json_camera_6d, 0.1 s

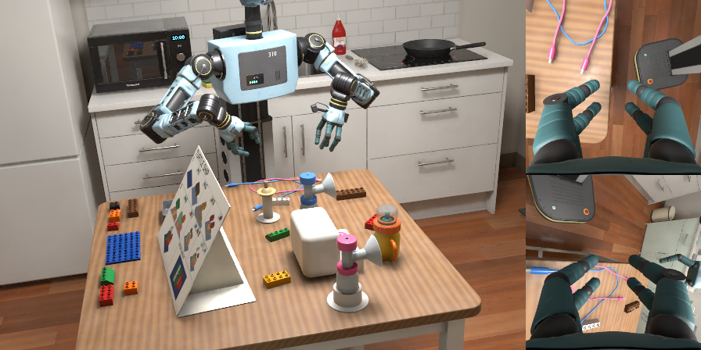R -48 -103 2125, 56 50 66, 66 -75 1, 39, tips 19 -28 131, 19 28 131, -19 28 131, -19 -28 131. L 214 -107 2172, -29 92 28, -22 -34 91, 36, tips 19 26 131, 19 -26 131, -19 -26 131, -19 26 131. Base. Camera 880, -6 -92 -40
{"right": {"position": [-0.048, -0.103, 2.125], "rotation": [-0.500, -0.428, 0.753, 0.658, -0.753, 0.010], "gripper": 0.039, "thumb": [0.019, -0.028, 0.131], "index": [0.019, 0.028, 0.131], "middle": [-0.019, 0.028, 0.131], "ring": [-0.019, -0.028, 0.131]}, "left": {"position": [0.214, -0.107, 2.172], "rotation": [-0.933, -0.200, -0.300, -0.220, -0.343, 0.913], "gripper": 0.036, "thumb": [0.019, 0.026, 0.131], "index": [0.019, -0.026, 0.131], "middle": [-0.019, -0.026, 0.131], "ring": [-0.019, 0.026, 0.131]}, "base": [0.000, 0.000, 0.000]}

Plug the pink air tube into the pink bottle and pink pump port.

{"right": {"position": [-0.051, -0.089, 2.128], "rotation": [-0.614, -0.300, 0.730, 0.620, -0.756, 0.211], "gripper": 0.040, "thumb": [0.019, -0.028, 0.131], "index": [0.019, 0.028, 0.131], "middle": [-0.019, 0.028, 0.131], "ring": [-0.019, -0.028, 0.131]}, "left": {"position": [0.182, -0.084, 2.149], "rotation": [-0.985, -0.123, -0.121, -0.069, -0.363, 0.929], "gripper": 0.036, "thumb": [0.019, 0.026, 0.132], "index": [0.019, -0.026, 0.131], "middle": [-0.019, -0.026, 0.131], "ring": [-0.019, 0.026, 0.132]}, "base": [0.000, 0.000, 0.000]}
